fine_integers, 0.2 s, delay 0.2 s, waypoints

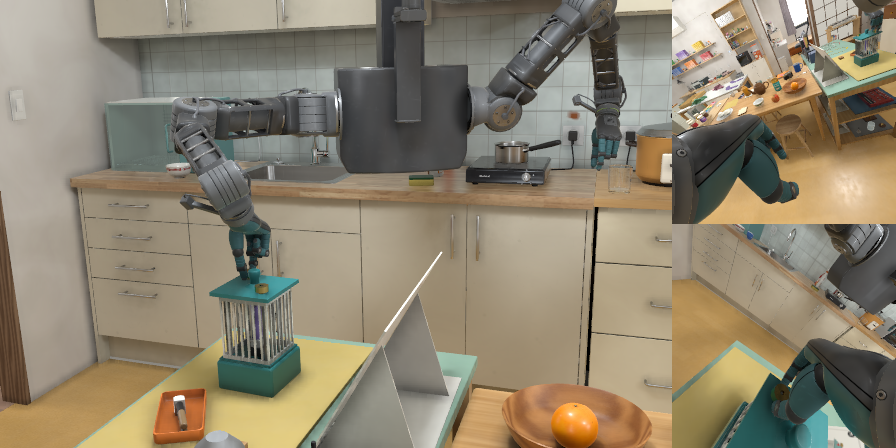R 466 -393 229, -1 0 -100, -91 41 0, 11, tips 15 28 124, 15 63 125, 6 45 63, -10 43 56. L -17 546 332, -2 -17 -98, -99 17 0, 23, tips 15 -20 124, 15 -73 125, 7 -43 74, -10 -40 66. Base. Camera 1837 -310 644, -97 7 -23, 8 100 -3
46643,-39250,22851,16980,-26344,17,1118,1467,2777,12400,1523,6311,12538,638,4479,6307,-991,4282,5566,-1734,54574,33194,19398,-22970,1750,2323,1499,-1993,12441,1523,-7297,12536,658,-4336,7362,-983,-4036,6601,0,0,0

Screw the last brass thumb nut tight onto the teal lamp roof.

46629,-39306,22865,9453,-29883,-14,0,1684,4019,12118,1702,5086,12168,634,4487,6309,-989,4298,5543,-1670,54583,33116,19226,-22954,1877,2339,1460,-1978,12443,1513,-7310,12485,657,-4318,7317,-1037,-4012,6567,-12,-26,5
